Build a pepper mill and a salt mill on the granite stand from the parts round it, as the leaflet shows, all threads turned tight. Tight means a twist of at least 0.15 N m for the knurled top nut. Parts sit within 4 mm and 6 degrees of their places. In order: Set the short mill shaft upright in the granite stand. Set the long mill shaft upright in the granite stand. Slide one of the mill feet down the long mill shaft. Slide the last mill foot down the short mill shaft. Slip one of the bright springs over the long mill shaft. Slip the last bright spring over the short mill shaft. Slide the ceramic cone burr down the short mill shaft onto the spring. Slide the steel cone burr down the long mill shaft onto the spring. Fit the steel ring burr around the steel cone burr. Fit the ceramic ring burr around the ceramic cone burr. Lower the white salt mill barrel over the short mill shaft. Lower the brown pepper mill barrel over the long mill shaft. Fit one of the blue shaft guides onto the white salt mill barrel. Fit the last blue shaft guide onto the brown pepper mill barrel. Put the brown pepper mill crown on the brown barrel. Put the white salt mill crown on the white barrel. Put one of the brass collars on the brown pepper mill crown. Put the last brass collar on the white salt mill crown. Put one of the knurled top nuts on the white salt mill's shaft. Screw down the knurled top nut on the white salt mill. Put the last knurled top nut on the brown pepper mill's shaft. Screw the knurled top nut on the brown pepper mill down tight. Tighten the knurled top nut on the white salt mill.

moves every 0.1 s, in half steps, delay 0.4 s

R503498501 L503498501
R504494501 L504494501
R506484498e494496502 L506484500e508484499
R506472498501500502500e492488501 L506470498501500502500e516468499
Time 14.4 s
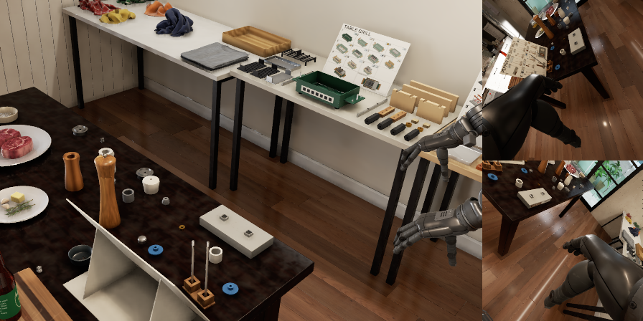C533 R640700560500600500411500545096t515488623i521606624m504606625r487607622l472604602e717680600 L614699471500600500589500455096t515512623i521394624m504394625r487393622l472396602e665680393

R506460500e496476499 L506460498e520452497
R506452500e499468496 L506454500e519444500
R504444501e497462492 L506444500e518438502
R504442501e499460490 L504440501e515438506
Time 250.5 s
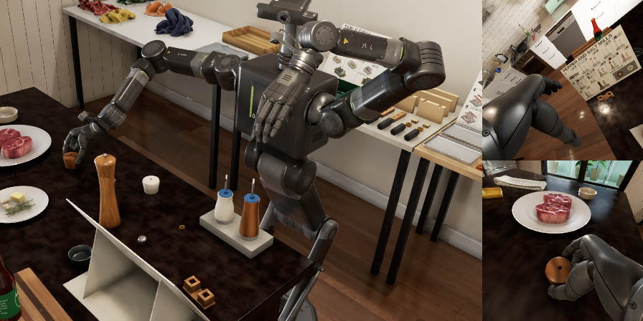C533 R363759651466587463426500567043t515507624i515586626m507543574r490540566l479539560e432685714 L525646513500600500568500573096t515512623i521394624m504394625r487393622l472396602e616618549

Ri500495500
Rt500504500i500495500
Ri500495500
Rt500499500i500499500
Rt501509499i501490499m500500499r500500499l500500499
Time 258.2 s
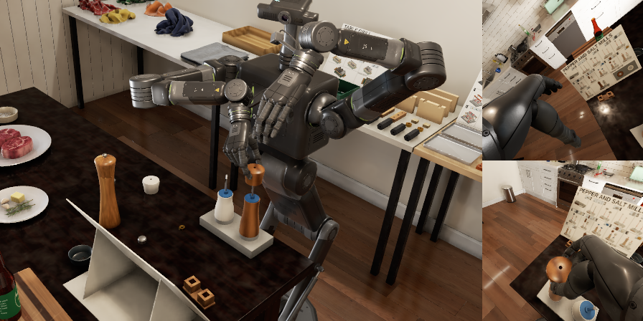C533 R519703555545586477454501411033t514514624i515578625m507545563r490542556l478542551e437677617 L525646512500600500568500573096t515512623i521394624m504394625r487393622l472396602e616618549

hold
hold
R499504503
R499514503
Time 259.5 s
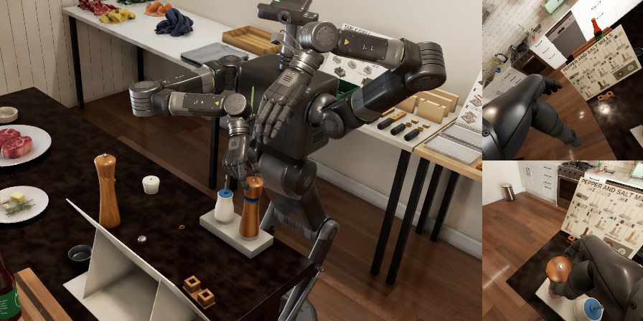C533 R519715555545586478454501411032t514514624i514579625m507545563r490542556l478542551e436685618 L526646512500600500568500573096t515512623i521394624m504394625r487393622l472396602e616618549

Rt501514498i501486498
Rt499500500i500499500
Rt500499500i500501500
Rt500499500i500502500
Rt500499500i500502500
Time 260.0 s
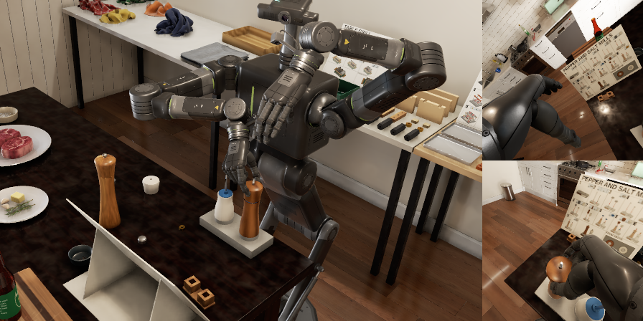C533 R519717555545586477454500411033t515513624i514579625m507545563r490542556l478542551e436686618 L526646512500600500568500573096t515512623i521394624m504394625r487393622l472396602e616618549

Rt500498500i500502500
Rt500493500i500506500m500499504r500500503l501498502
Rt501495500m500498507r500499504l500499503
Rt501497500i501503500m500498507r500497504l501498505
Rm500500506r500499505l500499504
R497494503t500501500m500501505r500499505e498488501
R494486506r500500504l500500502
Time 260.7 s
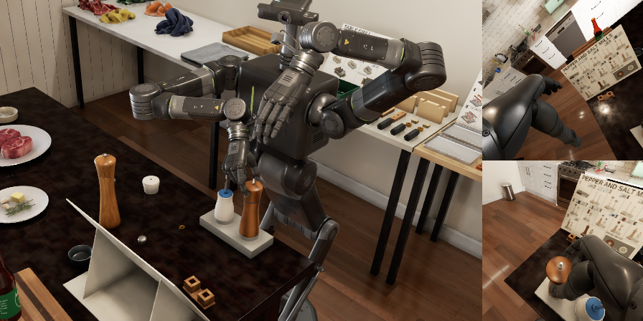C533 R519717555545586478454501411043t514506624i514586625m507543567r490542559l478541553e436686618 L526646512500600500568500573096t515512623i521394624m504394625r487393622l472396602e616618549

R486472509
R479452514r500500501l501500502
R467452520500496500500r500500501
R454466527500492500500
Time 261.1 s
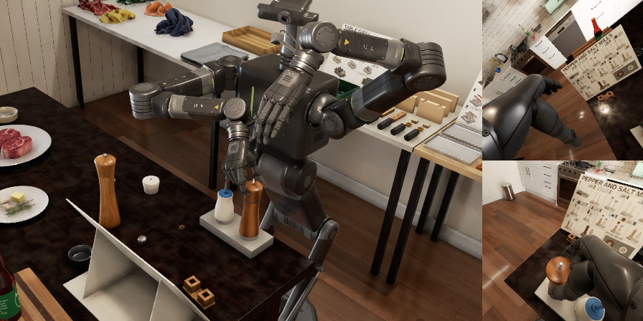C533 R519716555545586478454501411043t515507624i515586625m507543574r490540565l478540557e436684619 L526646512500600500568500573096t515512623i521394624m504394625r487393622l472396602e616618549

R439486538500488500500l500499501
R426496549500484500500e449504603
R416498557500482500500e450502623
R408498564500480500500
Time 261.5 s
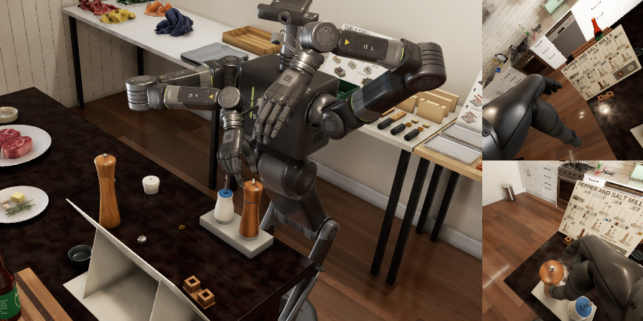C533 R514709558545586478456500410043t515507624i515586625m507544574r490540566l479540559e433680622 L526646512500600500568500573096t515512623i521394624m504394625r487393622l472396602e616618549

R407498566500478500500
R403500568500476500500
R407498566500476500500
R411500561500476500500
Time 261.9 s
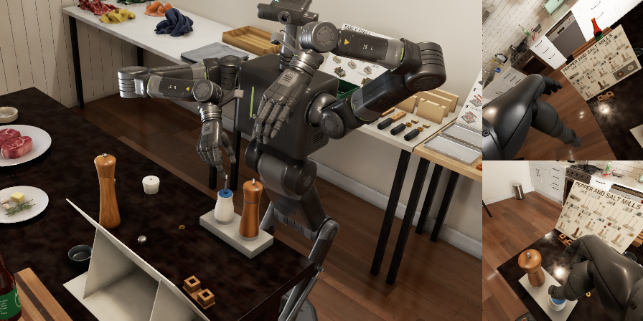C533 R499708567547587483466500406043t515507624i515586625m507544574r490540566l479539560e423681642 L525646512500600500568500573096t515512623i521394624m504394625r487393622l472396602e616618549

R419516558500478500500
R427540557500484500500
R432560560
R436570560
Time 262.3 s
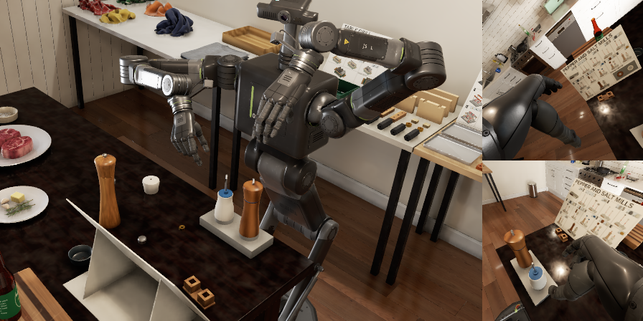C533 R478708583549587492483500401043t515507624i515586625m507544574r490540566l479539560e419682678 L525646513500600500568500573096t515512623i521394624m504394625r487393622l472396602e616618549

R435572563
R434568565501504502500
R431564569501508502500
R431564570501508502500
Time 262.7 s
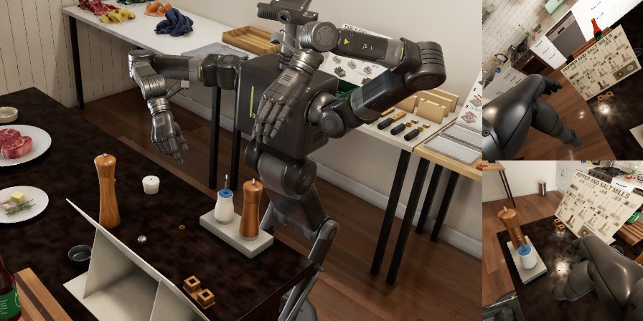C533 R463718594550586495490500400043t515507624i515586625m507544574r490540566l479539560e423685697 L525646513500600500568500573096t515512623i521394624m504394625r487393622l472396602e616618549

R431564569500508500500
R432562566500508500500
R438558560500508500500
R451552547501506502500
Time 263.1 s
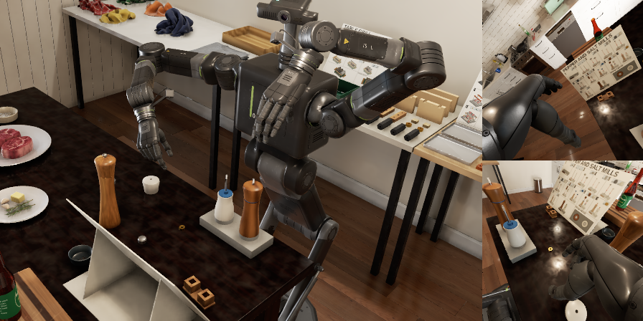C533 R451730606549587493487500401043t515507624i515586625m507544574r490540566l479539560e429685709 L525646513500600500568500573096t515512623i521394624m504394625r487393622l472396602e616618549

R468542530501504502500
R486532513
R495520504
R501508497
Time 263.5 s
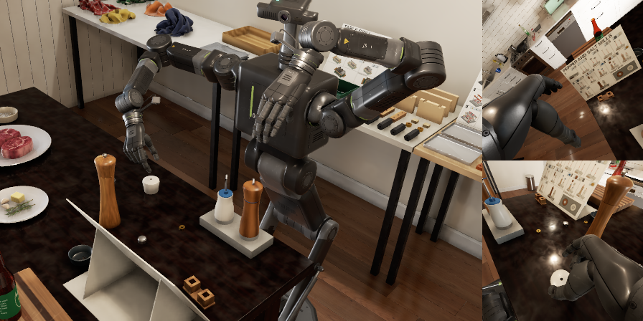C533 R438743619549586490481500402043t515507624i515586625m507544574r490540566l479539560e435681719 L525646513500600500568500573096t515512623i521394624m504394625r487393622l472396602e616618549

hold
hold
hold
hold
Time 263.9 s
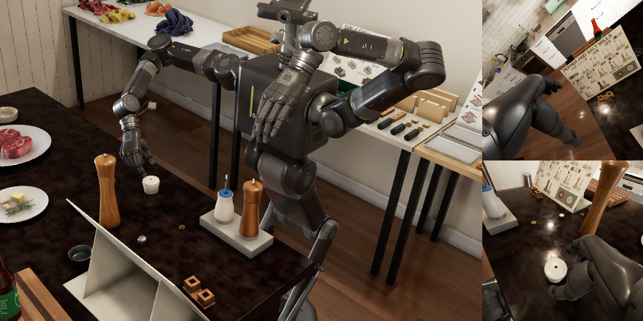C533 R435749622549587490480500402043t515507624i515586625m507544574r490540566l479539560e436681720 L525646513500600500568500573096t515512623i521394624m504394625r487393622l472396602e616618549

hold
R501498496
R502498495
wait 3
R502504493
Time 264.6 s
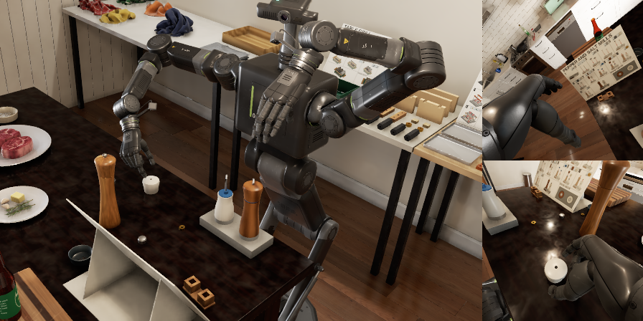C533 R435749622549587490480500402043t515507624i515586625m507544574r490540566l479539560e436681720 L525646513500600500568500573096t515512623i521394624m504394625r487393622l472396602e616618549

R504510488
R509520482
R510528480
R507532485
R502530493
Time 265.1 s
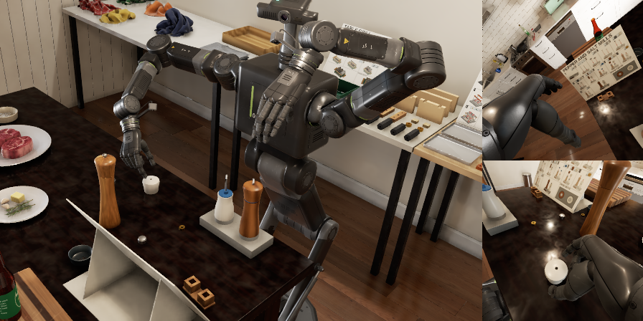C533 R436750621549587490480500402043t515507624i515586625m507544574r490540566l479539560e435682719 L525646513500600500568500573096t515512623i521394624m504394625r487393622l472396602e616618549

R501526497
R502520499
R500510500
hold
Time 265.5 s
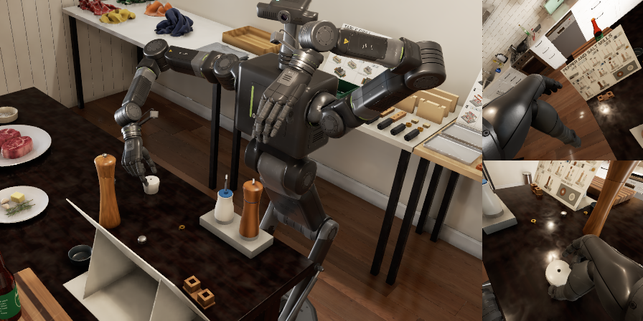C533 R437755618549587490480500402043t515507624i515586625m507544574r490540566l479539560e434685716 L525646513500600500568500573096t515512623i521394624m504394625r487393622l472396602e616618549

hold
hold
Rt500505500i500495500
hold
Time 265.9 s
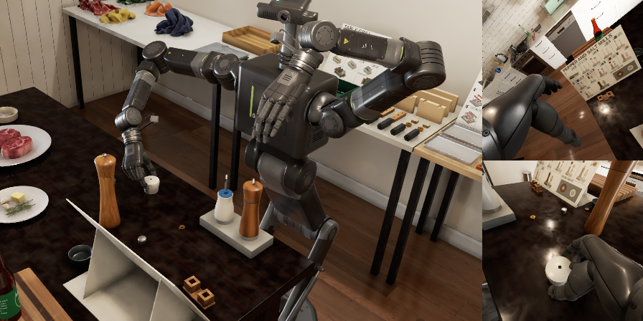C533 R437759618549587490480500402043t515507624i515586625m507544574r490540566l479539560e433686715 L525646513500600500568500573096t515512623i521394624m504394625r487393622l472396602e616618549

Rt500505500i500495500
Rt500504500i500495500
Rt500499500i500499500
Rt501508500i501491500m500500499r500500499l500501499
Rt501518498i501482498m500500497r500500497l501500497
Rt501527495i502475495l501500497
R502494499m500500497r500500497l501501497
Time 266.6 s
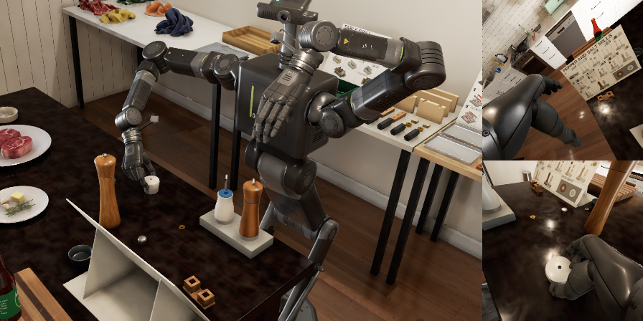C533 R437759618549587490480500402036t515511624i515581625m507544574r490540566l479539560e433686715 L525646513500600500568500573096t515512623i521394624m504394625r487393622l472396602e616618549

R501486497t502528495i503473494m500500497r500500497l501500497
R507472491m500500497r500500497l500500498
R523460479500498500500m500500497r500500497l500500498
R540448463500494500500m500500497r500500497l500500498
R554440449500492500500
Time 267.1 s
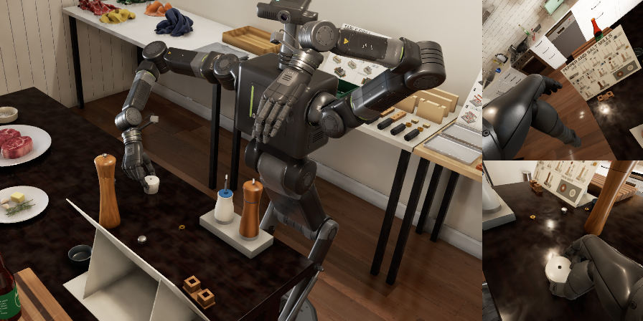C533 R437759618549587490480500402033t515514624i515579625m507544571r490540563l479539557e433686715 L525646513500600500568500573096t515512623i521394624m504394625r487393622l472396602e616618549

R566434439500490500500m500500497r500501498l500501498e476504462
R571432435499490498500
R571430435499490498500
R573430435499490498500m500501498r499501499l500501499
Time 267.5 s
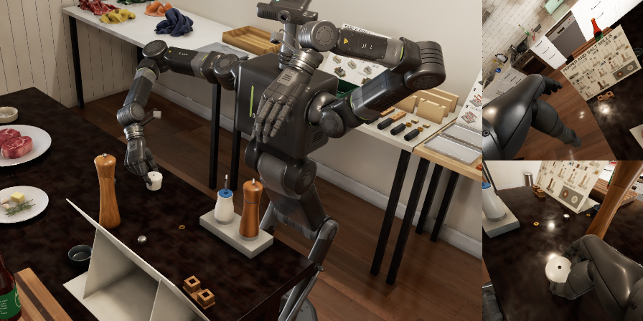C533 R443750613549587491482500402033t515513624i515579625m507544566r491540559l479539553e432686714 L525646513500600500568500573096t515512623i521394624m504394625r487393622l472396602e616618549

R573428435500490500500
R571430435500488500500
R571428435500488500500t501527494r500502499
R573430435500490500500e474486395
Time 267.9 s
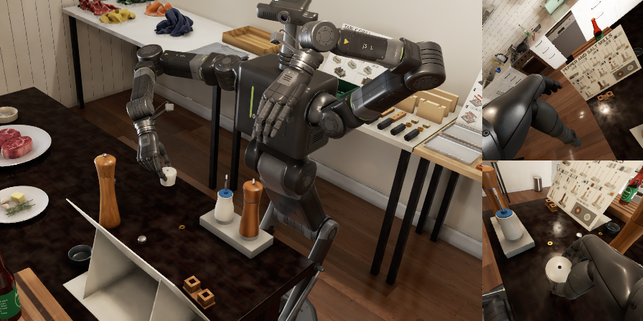C533 R455738602550586494488500401033t515514624i515579625m507544564r491541557l479540552e428687706 L525646513500600500568500573096t515512623i521394624m504394625r487393622l472396602e616618549

R571430437500490500500e481478390
R568434440500490500500e487474396
R563438444499492498500
R552448454499494498500
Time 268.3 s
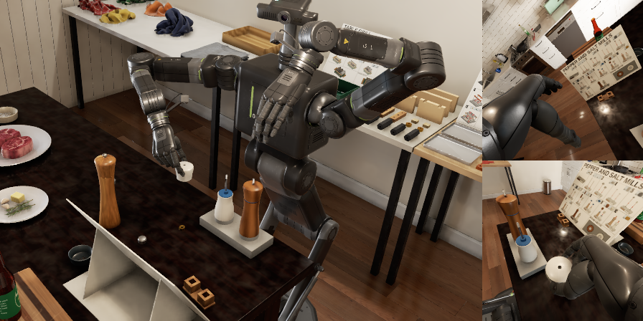C533 R469724589550587498496500400033t515514624i515579625m507545562r490542556l478541551e421688689 L525646513500600500568500573096t515512623i521394624m504394625r487393622l472396602e616618549

R538466468500496500500
R523482481498496501500
R512496492
hold
